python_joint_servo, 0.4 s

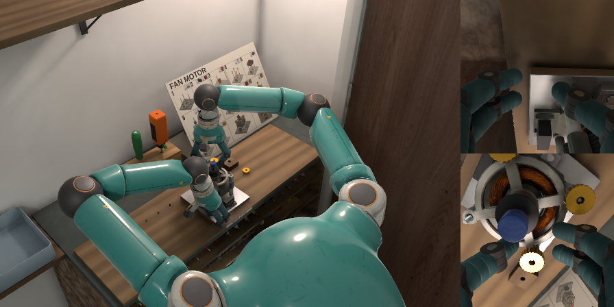R joints 121 52 -69 88 100 -100 17, 538 -90 136, 0 -1 -100, 67 74 -1, 30, tips 0 -26 146, 12 22 147, -12 21 146. L joints 131 50 -94 117 -84 57 105, 423 -29 42, 8 -28 -96, 98 19 2, 26, tips 0 22 145, 12 -21 146, -12 -22 146. Torso joints 368. Base. Camera -371 441 1046, 64 -42 -64, -56 -83 -1
right.servo_j([2.118, 0.904, -1.207, 1.538, 1.750, -1.749, 0.294])
right.gripper.move(0.030)
right.move_thumb(0.000, -0.026, 0.146)
right.move_index(0.012, 0.022, 0.147)
right.move_middle(-0.012, 0.021, 0.146)
left.servo_j([2.291, 0.875, -1.644, 2.050, -1.464, 0.991, 1.835])
left.gripper.move(0.026)
left.move_thumb(0.000, 0.022, 0.145)
left.move_index(0.012, -0.021, 0.146)
left.move_middle(-0.012, -0.022, 0.146)
torso.move(0.368)
base.move(0.000, 0.000, 0.000)

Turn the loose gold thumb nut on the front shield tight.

right.servo_j([2.102, 0.933, -1.206, 1.453, 1.730, -1.759, 0.179])
right.gripper.move(0.027)
right.move_thumb(0.000, -0.022, 0.145)
right.move_index(0.012, 0.021, 0.146)
right.move_middle(-0.012, 0.021, 0.147)
left.servo_j([2.269, 0.866, -1.652, 2.033, -1.453, 0.985, 1.814])
left.gripper.move(0.034)
left.move_thumb(0.000, 0.029, 0.147)
left.move_middle(-0.012, -0.021, 0.146)
